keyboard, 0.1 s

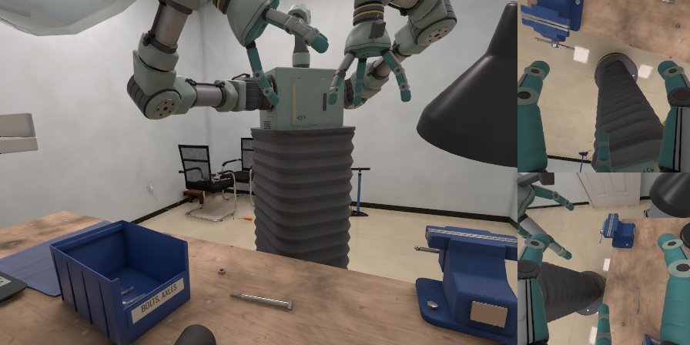R 80 -94 482, 75 67 3, -51 59 -62, 142, tips 0 -82 147, 71 41 147, -71 41 147. L 235 -38 601, 0 100 0, -94 0 -34, 142, tips 0 82 147, 71 -41 147, -71 -41 147. Camera 354, -1 20 98, 100 3 0

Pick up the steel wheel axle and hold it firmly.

R> f10 s1 k1 q2 j3
